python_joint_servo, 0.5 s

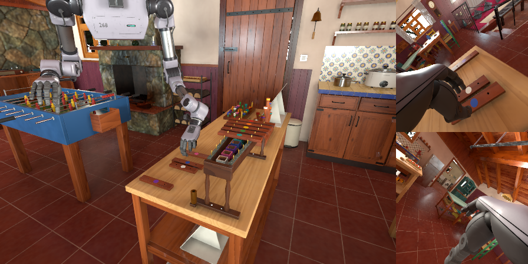R joints -43 5 139 0 -29 0, 329 -280 370, 50 -3 -87, 87 9 49, 96, tips 15 -12 123, 26 105 124, 5 106 125, -16 106 122, -40 102 103. L joints -13 8 88 43 -54 -66, 329 237 75, 1 0 -100, -64 77 -1, 39, tips 15 -20 124, 23 -74 126, 5 -74 125, -11 -40 66, -27 -38 59. Torso joints 711. Base. Camera 1233 -75 574, -86 35 -38, 38 92 -1
right.servo_j([-0.746, 0.095, 2.425, -0.001, -0.513, -0.004])
right.gripper.move(0.096)
right.move_thumb(0.015, -0.012, 0.123)
right.move_index(0.026, 0.105, 0.124)
right.move_middle(0.005, 0.106, 0.125)
right.move_ring(-0.016, 0.106, 0.122)
right.move_little(-0.040, 0.102, 0.103)
left.servo_j([-0.229, 0.140, 1.531, 0.755, -0.945, -1.157])
left.gripper.move(0.039)
left.move_thumb(0.015, -0.020, 0.124)
left.move_index(0.023, -0.074, 0.126)
left.move_middle(0.005, -0.074, 0.125)
left.move_ring(-0.011, -0.040, 0.066)
left.move_little(-0.027, -0.038, 0.059)
torso.move(0.711)
base.move(0.000, 0.000, 0.000)

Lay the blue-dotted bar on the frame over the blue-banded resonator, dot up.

right.servo_j([-0.747, 0.097, 2.424, 0.000, -0.512, -0.002])
left.servo_j([-0.202, 0.132, 1.445, 0.779, -0.902, -1.213])
left.move_little(-0.027, -0.037, 0.059)
